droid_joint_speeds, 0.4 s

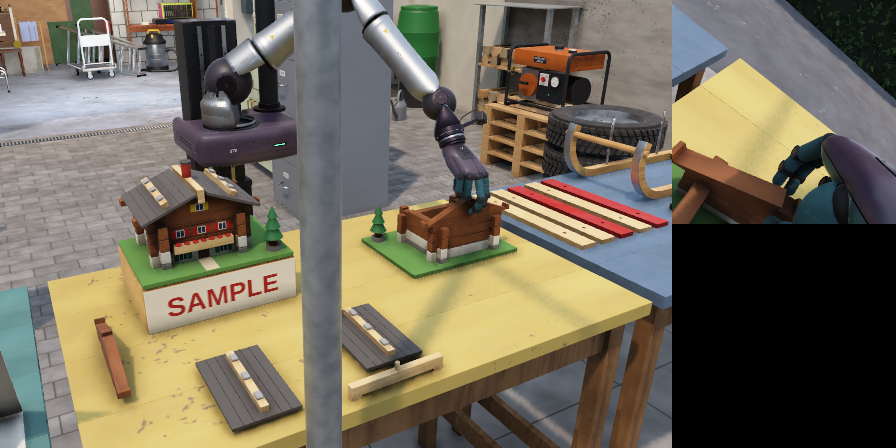R joints -66 54 -30 87 -13 20 65, 523 385 131, -2 1 -100, 100 -2 -2, 28, tips 15 25 124, 24 68 125, 6 68 125, -10 41 65, -22 40 59. Torso joints 793. Base. Camera 1502 -489 616, -81 44 -38, 48 88 0

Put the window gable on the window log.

[0.02, -0.10, 0.03, 0.00, -0.05, 0.07, -0.02, 0.61, 0.000, -0.013, 0.000, 0.000, 0.011, -0.001, 0.000, 0.013, 0.000, 0.000, 0.000, 0.000, 0.002, -0.003, 0.002, -0.002, 0.000, 0.000, 0.000]
